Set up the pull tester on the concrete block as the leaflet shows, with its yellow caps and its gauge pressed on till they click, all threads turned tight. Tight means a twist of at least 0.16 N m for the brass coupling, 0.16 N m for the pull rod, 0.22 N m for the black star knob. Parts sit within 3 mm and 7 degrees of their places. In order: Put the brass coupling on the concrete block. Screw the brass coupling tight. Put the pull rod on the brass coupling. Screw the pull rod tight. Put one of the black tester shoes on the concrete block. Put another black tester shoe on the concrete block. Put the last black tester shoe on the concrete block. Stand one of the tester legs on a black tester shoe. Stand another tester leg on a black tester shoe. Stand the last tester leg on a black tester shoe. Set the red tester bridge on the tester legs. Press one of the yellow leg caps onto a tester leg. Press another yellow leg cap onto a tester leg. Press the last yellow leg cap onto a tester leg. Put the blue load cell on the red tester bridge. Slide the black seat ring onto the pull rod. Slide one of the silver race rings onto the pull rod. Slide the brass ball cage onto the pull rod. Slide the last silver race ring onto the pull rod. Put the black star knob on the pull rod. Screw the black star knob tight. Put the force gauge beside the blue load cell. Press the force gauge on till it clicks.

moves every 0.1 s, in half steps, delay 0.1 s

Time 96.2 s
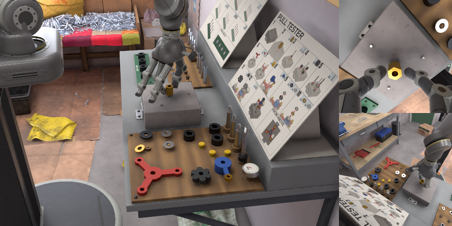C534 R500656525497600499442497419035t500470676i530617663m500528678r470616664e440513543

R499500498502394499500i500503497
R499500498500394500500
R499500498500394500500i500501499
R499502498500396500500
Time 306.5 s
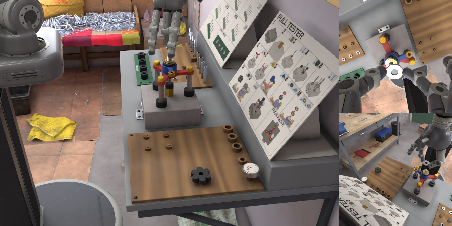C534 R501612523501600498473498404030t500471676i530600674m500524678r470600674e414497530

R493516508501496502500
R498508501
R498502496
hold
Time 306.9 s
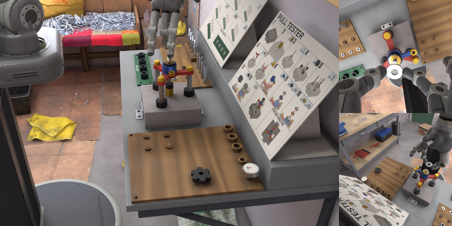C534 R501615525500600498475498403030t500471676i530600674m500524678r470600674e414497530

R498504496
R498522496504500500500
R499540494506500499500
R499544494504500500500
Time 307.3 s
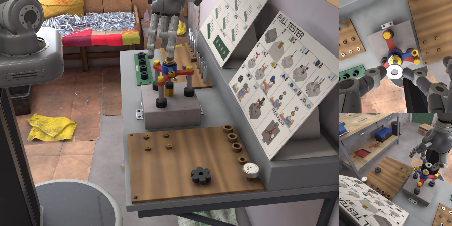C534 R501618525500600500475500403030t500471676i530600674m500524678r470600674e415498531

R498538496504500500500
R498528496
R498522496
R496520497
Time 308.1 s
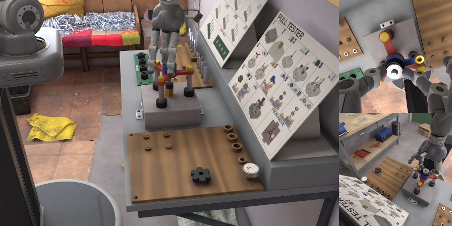C534 R501628524500600502475502403030t500470676i530600674m500524678r470600674e422501534

hold
Rt500504499m500494499
Rt500501500m500498500
Rt500499500m500501500
R498498496t500498500m500502500
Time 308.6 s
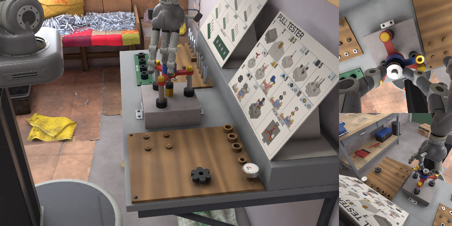C534 R501628524500600502475502403031t500470676i530600674m500524678r470600674e422501534

R498480496t500496500m500503500
R499460494500498500500t500495500m500504500
R503444479500482500500t500496500i500512493m500507500r500512493
R509442458500462500500t500499500i500518489m500505500r500516490
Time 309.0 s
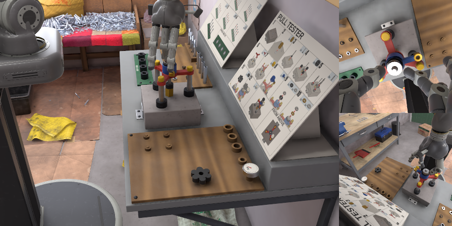C534 R501622524500600502478502403038t500466676i530600674m500528679r470600674e417498530

R515478439498444501500t500493500i500519487m500510500r500518488
R516520428498432501500i500514490r500514490
R519542424498428501500i500509493r500509493
R518544422500426500500r500505495
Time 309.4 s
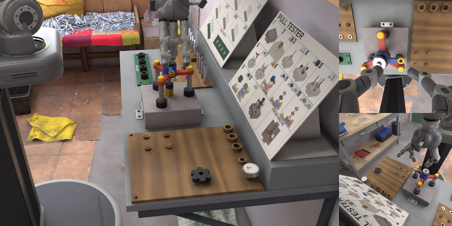C534 R504618512500600501516501401051t500462676i530619661m500536679r470619662e420498526

R517544421499426498500i500502498r500503497
R518546418499424498500
R519546415499422498500i500501499
R519548415501420497500
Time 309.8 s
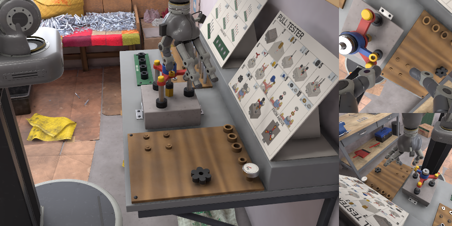C534 R508628495499600500568501427056t500459676i530624658m500539679r470624657e433502521

R521548414501420497500
R520548413498420496500
R520548413500418496500
R520548413501418497500
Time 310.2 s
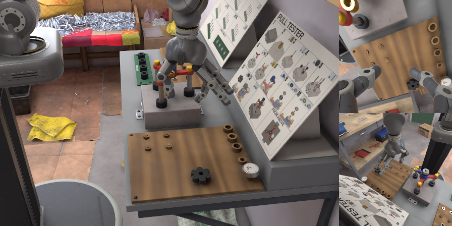C534 R513639476500600500598500481057t500459676i530625657m500539679r470624657e444508510

R521550410501416497500
R521552410501414497500
R520552408500412496500
R522552407500412496500
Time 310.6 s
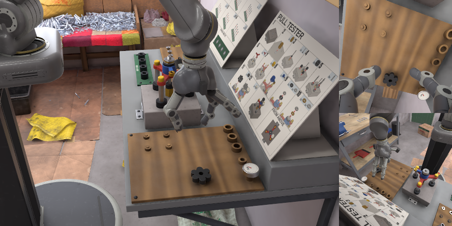C534 R518650457500600501589500546057t500459676i530625657m500539679r470624657e453516493

R522552407501416497500e525552428
R518552422501430497500
R510548457501458497500
R503536488499484498500
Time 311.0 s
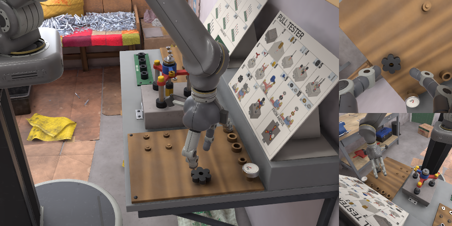C534 R523663436500600503541497591057t500459676i530625657m500539679r470624657e459530473

R502518504497496499500
hold
hold
hold
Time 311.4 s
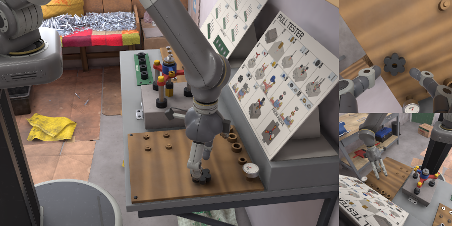C534 R523666436500600502537498593057t500459676i530625657m500539679r470624657e460531473

R497502493
hold
R497502495
hold
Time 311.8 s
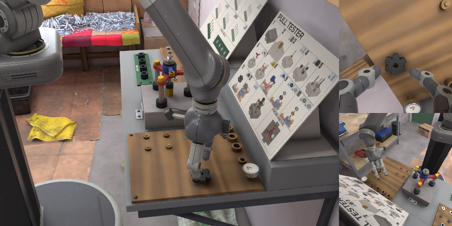C534 R523666435500600502538498593057t500459676i530625657m500539679r470624657e460531473

hold
R502520508
R503538507
R502544504
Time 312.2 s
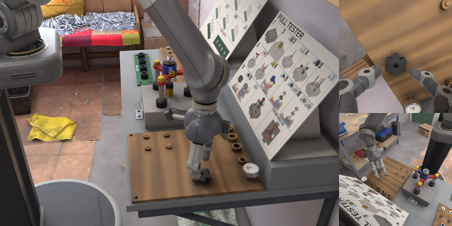C534 R523669436500600502538498593057t500459676i530625657m500539679r470624657e462534473

R500538500t500505500m500495500
R500520500m500494500
Rt500505500
R499502498t500500499m500494500
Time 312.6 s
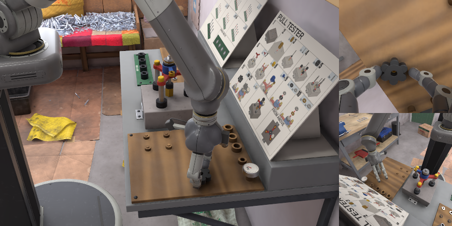C534 R523675437500600502538498593051t500461676i530625657m500536679r470624657e463536472

Rt500499500m500494500
Rm500498500
R500502500500498500500t500506499i500498502m500494498r500498501
Rt500511498i500493506m500488496r500494505
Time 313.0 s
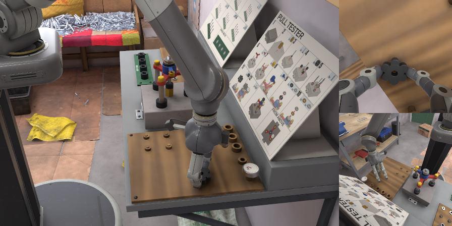C534 R523675436500600502538498593046t500462676i530625657m500531679r470624657e463536472

Rt500514497i500493506m500483494r500493506
Ri500492506r500492506
Rt500513497i500492506m500482495r500492506
Ri500492506r500492506
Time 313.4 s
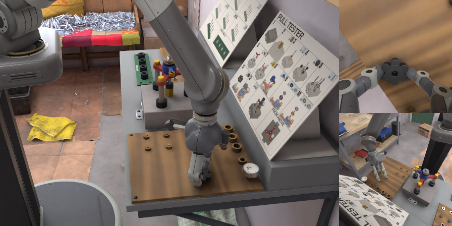C534 R523675437500600502537498593042t500464676i530618663m500530678r470618662e463536471

Ri500492505r500492505
Ri500492505r500492505
R500500504i500492505r500492505
Ri500492505r500492505
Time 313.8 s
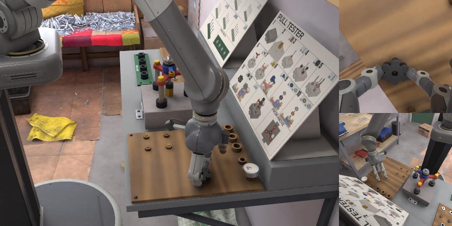C534 R523675437500600502537498593042t500464676i530608669m500530678r470608669e463536472

R501502502i500492505r500492504
Ri500493503r500492504
hold
R499498498
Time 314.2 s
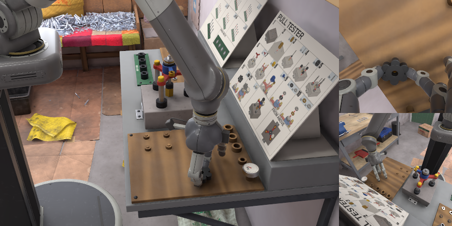C534 R523675437500600502537498593042t500465676i530599675m500530678r470599674e463536472

R499480498i500498501r500497501
R499456498
R500428500
R499406503
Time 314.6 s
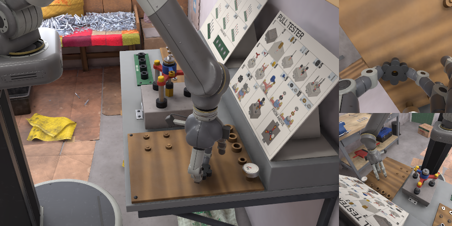C534 R523670437500600502537498593042t500465676i530596676m500530678r470594676e461533473

R496398506500496500500
R494400516501490502500
R490414543501474502500
R482434573501458502500
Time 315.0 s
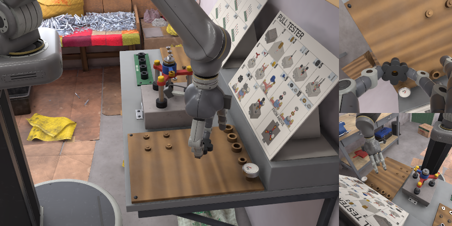C534 R523648439501600502534498594042t500465676i530595676m500530678r470594676e453521478

R477450591501450502500
R476458598500444500500
R475464599501442502500
R474464597501444502500
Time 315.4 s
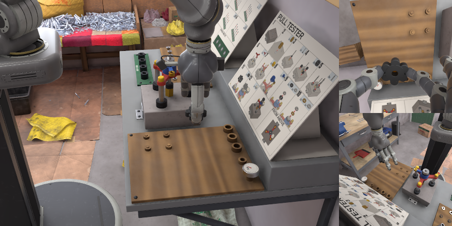C534 R518635458500600502497498600042t500465676i530595676m500530678r470594676e442510486

R476462596501444502500
R476462596501442502500
R474462597501444502500
R473464595501444502500
